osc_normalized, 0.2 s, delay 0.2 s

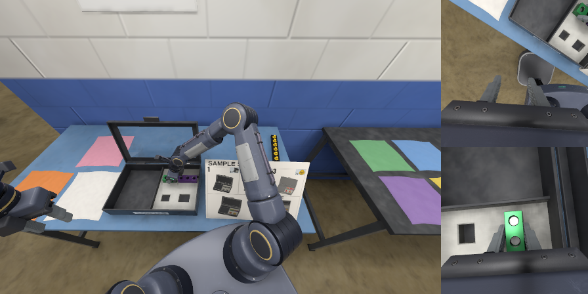R 511 56 49, 20 41 -89, 90 -43 0, 32. L 316 323 332, 0 0 -100, 1 -100 0, 50. Base. Head -24 49. Camera 44 -31 748, 60 -27 -75, -41 -91 0

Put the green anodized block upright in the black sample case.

[0.000, 0.000, 0.000, 0.000, 0.000, 0.000, 0.15, 0.000, 0.000, 0.000, 0.000, 0.000, 0.000, 0.10, 0.000, 0.000, 0.000, 0.000, 0.000]
